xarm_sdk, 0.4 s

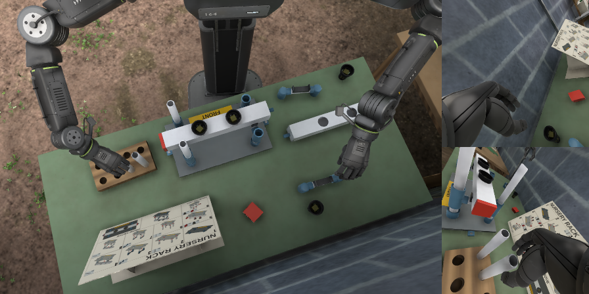R 471 -392 185, 0 0 -100, 50 87 0, 41, tips 13 13 105, 18 67 106, 3 66 105, -11 66 102, -23 69 91. L 552 281 323, 24 -10 -97, -91 33 -26, 24, tips 13 -21 105, 17 -58 106, 4 -58 105, -10 -58 102, -23 -60 92. Base. Camera 700 -63 1215, -25 1 -97, 5 100 0
right.set_servo_cartesian([471.2, -392.2, 185.3, -179.7, -0.1, 150.2])
right.set_gripper_position(433)
right.move_thumb(13.0, 12.8, 104.5)
right.move_index(17.7, 67.0, 105.6)
right.move_middle(3.2, 65.9, 105.1)
right.move_ring(-10.9, 66.2, 102.2)
right.move_little(-22.8, 69.5, 91.4)
left.set_servo_cartesian([551.7, 280.8, 323.4, -164.8, -0.4, -110.0])
left.set_gripper_position(256)
left.move_thumb(12.7, -21.0, 104.7)
left.move_index(17.3, -57.8, 105.7)
left.move_middle(3.6, -57.9, 105.0)
left.move_ring(-10.4, -58.2, 101.9)
left.move_little(-23.1, -60.3, 91.9)
base.move(0.0, 0.0, 0.0)

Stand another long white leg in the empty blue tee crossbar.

right.set_servo_cartesian([470.7, -392.2, 142.9, -180.0, 0.1, 150.2])
right.set_gripper_position(284)
right.move_thumb(13.1, 19.1, 104.5)
right.move_index(17.5, 57.6, 105.6)
right.move_middle(3.2, 57.5, 105.1)
right.move_ring(-10.9, 57.9, 102.2)
right.move_little(-23.3, 58.7, 91.5)
left.set_servo_cartesian([552.0, 280.6, 323.3, -164.8, -0.4, -110.0])
left.set_gripper_position(259)
left.move_thumb(12.9, -20.9, 104.7)
left.move_index(17.2, -58.0, 105.7)
left.move_ring(-10.5, -58.5, 102.6)
left.move_little(-23.0, -60.7, 91.9)
base.move(0.0, 0.1, 0.0)
